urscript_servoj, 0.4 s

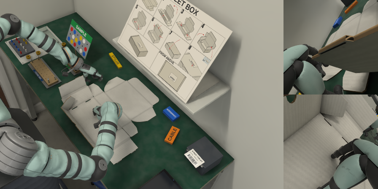R joints 41 24 -48 77 89 -69 -28, 449 -23 12, 0 1 -100, 8 100 1, 55, tips 11 -7 104, 12 83 106, 5 37 61. L joints 69 50 -103 74 42 11 38, 559 175 39, 19 -22 -96, -65 70 -29, 28, tips 14 -12 90, 13 -67 91, 5 -36 62. Torso joints 298. Base. Camera 11 -763 1216, 45 47 -76, 77 -63 6
servoj([0.7189, 0.4128, -0.8326, 1.3498, 1.5466, -1.2050, -0.4909]) # right
rq_move(82) # right
set_thumb([0.011, -0.007, 0.104]) # right
set_index([0.012, 0.083, 0.106]) # right
set_middle([0.005, 0.037, 0.061]) # right
servoj([1.2053, 0.8808, -1.8042, 1.2994, 0.7402, 0.1853, 0.6647]) # left
rq_move(168) # left
set_thumb([0.014, -0.012, 0.090]) # left
set_index([0.013, -0.067, 0.091]) # left
set_middle([0.005, -0.036, 0.062]) # left
set_torso([0.298])
set_base([0.000, 0.000, 0.0000])

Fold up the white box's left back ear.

servoj([0.7138, 0.3986, -0.8385, 1.3157, 1.5357, -1.1944, -0.5121]) # right
rq_move(89) # right
set_thumb([0.012, -0.006, 0.105]) # right
set_index([0.012, 0.084, 0.105]) # right
servoj([1.1584, 0.7907, -1.8071, 1.1709, 0.7182, 0.2358, 0.6527]) # left
rq_move(166) # left
set_thumb([0.014, -0.011, 0.090]) # left
set_index([0.013, -0.068, 0.091]) # left
set_base([0.000, 0.000, 0.0001])
